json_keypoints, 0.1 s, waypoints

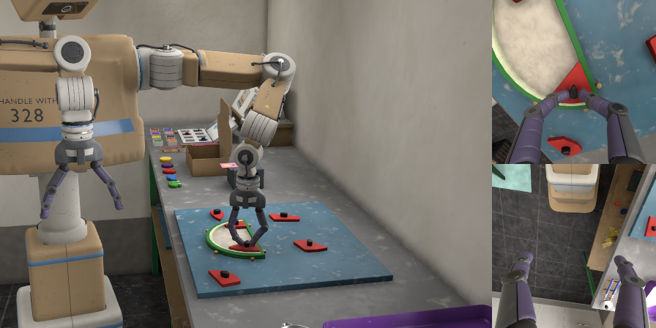R 346 23 250, 0 0 -100, 0 100 0, 126, tips 0 -74 146, 0 74 147. L 193 447 49, 0 0 -100, 52 86 0, 12, tips 0 14 145, 0 -14 146. Base. Camera 1545 -97 693, -89 35 -29, 37 93 1
{"right": {"points": [346.1, 22.9, 369.5, 346.1, -50.1, 249.6, 346.2, 96.0, 249.5], "thumb": [0.0, -74.4, 146.1], "index": [0.0, 73.6, 146.7]}, "left": {"points": [192.8, 447.4, 169.1, 201.2, 461.1, 49.1, 184.6, 433.4, 49.1], "thumb": [0.0, 14.4, 145.5], "index": [0.0, -14.5, 146.4]}, "base": [0.0, 0.0, 0.000]}

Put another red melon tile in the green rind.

{"right": {"points": [346.4, 22.5, 369.5, 346.5, -50.4, 249.5, 346.5, 95.7, 249.6]}, "left": {"points": [191.8, 447.2, 178.4, 203.8, 466.4, 58.5, 180.3, 428.1, 58.4], "thumb": [0.0, 22.4, 145.4], "index": [0.0, -22.0, 146.4]}, "base": [0.1, -0.3, 0.000]}
